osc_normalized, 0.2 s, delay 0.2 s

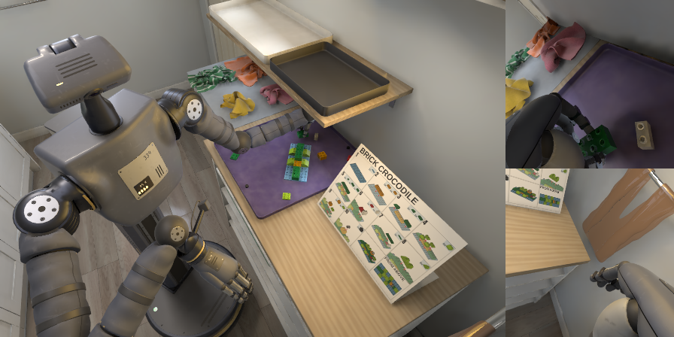R 420 -75 228, 0 0 -100, 99 15 0, 96, tips 15 -12 123, 21 106 124, 4 106 125, -13 107 122, -28 104 102. L 260 727 45, 0 0 -100, 70 -72 0, 13, tips 15 -27 124, 16 -67 125, 7 -44 71, -10 -40 63, -21 -39 57. Base. Camera 676 -266 976, -40 54 -74, 85 53 -7

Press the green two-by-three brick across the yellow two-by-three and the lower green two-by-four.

[0.000, 0.000, 0.000, 0.000, 0.000, 0.000, -1.00, 0.000, 0.000, 0.000, 0.000, 0.000, 0.000, 0.000, 0.000, 0.000, 0.000, 0.000, 0.000, 0.000, 0.000, 0.000, 0.043, -0.133, 0.082, 0.001, -0.002, -0.376, 1.00, 0.000, 0.000, 0.000, 0.000, 0.000, 0.000, 0.000, 0.000, -0.017, 0.001, 0.002, -0.016, -0.003, 0.001, -0.010, 0.000, 0.000, 0.000]
